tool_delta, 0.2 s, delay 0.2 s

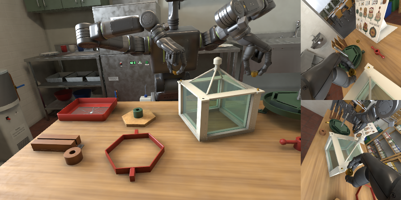R 94 182 727, 0 100 0, 83 0 -56, 19, tips 16 30 125, 24 64 125, 6 63 125, -10 43 56, -22 42 51. L 365 181 623, 0 100 1, -99 0 17, 19, tips 15 -29 124, 23 -63 125, 6 -63 125, -10 -43 56, -22 -42 51. Base. Camera 399, -3 39 92, 100 7 0

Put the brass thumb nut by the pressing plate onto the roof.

R515515501500500490485t501513496i499495499m500492497r500500500l501499501 L550501503500500472485t501483495i499509497m500508496r500501500l501501501 B500500500
